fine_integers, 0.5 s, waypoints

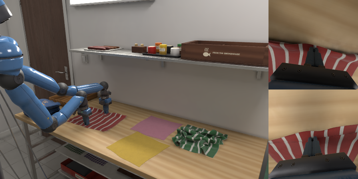R 496 89 15, 11 7 -99, -51 86 0, 5. L 698 209 15, 5 2 -100, 51 -86 1, 5. Base. Camera 104 -1345 724, 46 83 -30, 87 -49 -2
49562,8879,1521,-8019,29021,600,517,69794,20873,1461,-30229,-8212,-794,535,0,0,0

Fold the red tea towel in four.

49591,8902,1182,-8049,29094,512,0,69809,20837,1128,-30179,-8191,-707,34,1,-45,1
